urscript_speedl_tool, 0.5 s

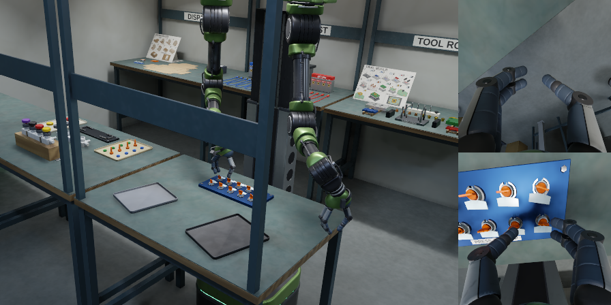R 6 844 1868, -2 100 1, -78 -2 62, 52, tips 0 -35 146, 12 34 147, -12 33 147. L 405 814 1358, 0 100 0, 98 0 20, 24, tips 0 21 145, 12 -20 147, -12 -20 146. Base. Camera 1727, 2 37 93, 100 -4 0

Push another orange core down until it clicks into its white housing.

speedl(in_tool([-0.006, 0.007, 0.037, 0.00, 0.00, 0.00]), a=5) # right
rq_move(150) # right
set_thumb([0.000, 0.000, 0.000]) # right
set_index([0.000, 0.000, 0.000]) # right
set_middle([0.000, 0.000, 0.000]) # right
speedl(in_tool([0.000, 0.001, 0.000, 0.00, 0.00, 0.00]), a=5) # left
rq_move(207) # left
set_thumb([0.000, 0.000, 0.000]) # left
set_index([0.000, 0.000, 0.000]) # left
set_middle([0.000, 0.000, 0.000]) # left
set_base([0.000, 0.000, 0.000])
